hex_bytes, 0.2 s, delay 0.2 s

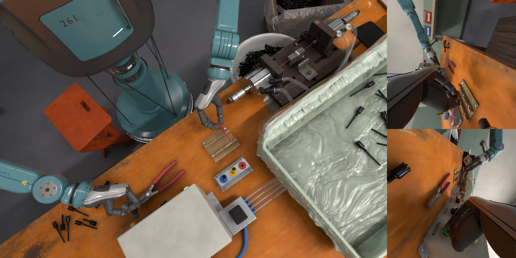R -272 661 2, 46 59 -66, 84 -4 55, 0, tips 21 44 80, 17 48 125, 6 44 74. L -35 666 268, 30 79 -54, 81 9 58, 6, tips 15 -36 125, 22 -57 126, 5 -56 126. Camera 1448, -15 93 35, 99 16 0

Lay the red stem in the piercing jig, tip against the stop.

800800800800800800FFF8008008008008008008008008007AEA2B65D846951751FFF8067E17FA7FF8217F07FE80F801
